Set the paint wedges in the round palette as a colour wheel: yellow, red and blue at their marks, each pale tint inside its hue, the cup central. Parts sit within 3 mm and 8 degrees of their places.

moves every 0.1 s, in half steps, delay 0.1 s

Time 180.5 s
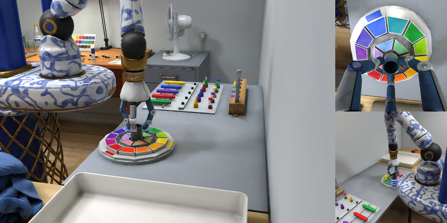C520 R473600485499600499582500443034t500475646i521513646m479512646e461467526

hold
hold
R500502500502500500500
R500506500504500497500
R500512500t500507497i492494496m509496497
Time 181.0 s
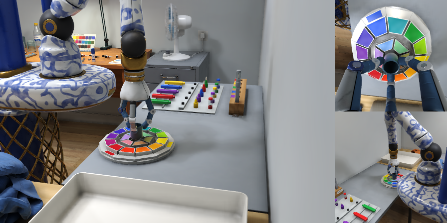C520 R473600485500600500582500443034t500475646i521513646m479512646e461467525

R498516500
R500518500
R500516500
R500512500
R500510500
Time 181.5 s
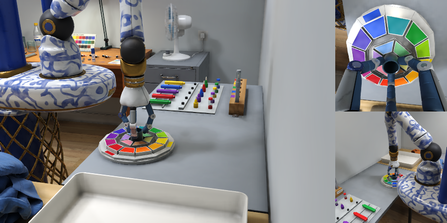C520 R473604485500600501582500443034t500475646i521512646m479512646e463470522

R500508500
R500506500
Rt500506498i492497498m507495498
Rt500507498i491496497m508495497
hold
hold
R500500500
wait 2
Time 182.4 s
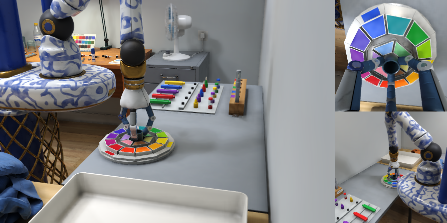C520 R473605485500600500582500443034t500475646i522512646m479512646e463470521

hold
R500500500
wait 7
Rt500506498i492497498m506495498
Rt500502499i497499499m502498499
Rt500499500i501500500m500501500
Rt500499500i501500500m499501500
Rt500498500i502501500m499501500
R500500500t500498500i502501500m498501500
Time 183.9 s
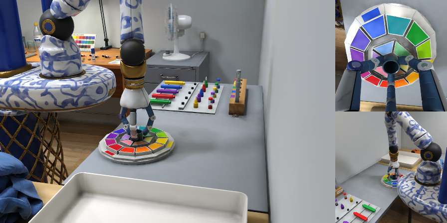C520 R473605485500600500582500443037t500473646i523513646m477513646e463470521

Rt500497500i502501500m498501500
Rm497501500
R500498500t500498500i502501500m497502500
R500486500t500493500i507504500m493504500
R498470500t500487500i512507500m489507500
R499448506t500483500i515509500m485509500
R502426512t500482500i516510500m483509500
